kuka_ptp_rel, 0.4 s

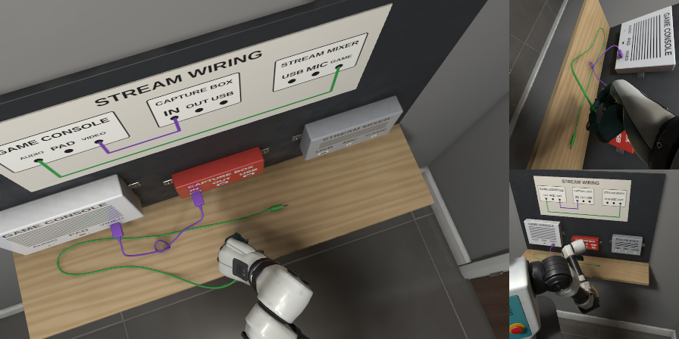R joints 11 23 107 17 -76 -40, 505 -380 970, 21 -49 -84, 82 56 -12, 1, tips 18 34 107, 18 56 108, 7 45 62, -10 43 55, -22 42 51. Torso joints 434. Base. Camera 394 -281 2037, 19 -22 -96, -76 -65 0

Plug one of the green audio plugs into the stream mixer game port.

PTP_REL {A1 -2.97, A2 5.46, A3 4.38, A4 14.28, A5 5.77, A6 -11.64}
GRIP(0.0)
